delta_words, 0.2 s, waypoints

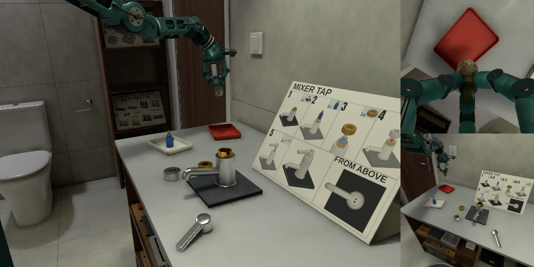R 61 181 1197, 12 99 12, -91 16 -38, 15, tips 0 -15 152, 14 8 151, -14 8 151. Camera 1229, -1 31 95, 100 4 0

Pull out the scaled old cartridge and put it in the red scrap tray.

R left 3 up 1 away 11 ccw 1 close 15t500513493i484490491m517490490
